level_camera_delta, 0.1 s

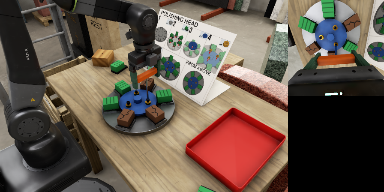R -20 474 671, 0 100 0, 76 0 65, 95. Base. Camera 631, -4 64 77, 100 6 0

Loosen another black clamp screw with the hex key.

R500494500500490500490
